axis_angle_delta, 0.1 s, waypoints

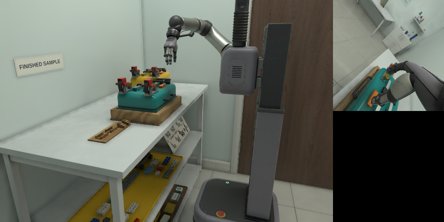R 347 94 1019, 0 0 -100, 1 100 0, 70, tips 13 -3 105, 20 80 105, 5 80 105, -9 34 55. Base. Camera -31 1214 1153, 33 -89 -31, -94 -34 -1

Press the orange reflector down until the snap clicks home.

position: -0.7 0.0 1.0; rotation: -0.06 0.95 0.32 0.2; thumb: 0.0 0.0 0.0; index: 0.0 0.0 0.0; middle: 0.0 0.0 0.0; ring: 0.0 0.0 0.0
base: 0.0 -0.1 0.0
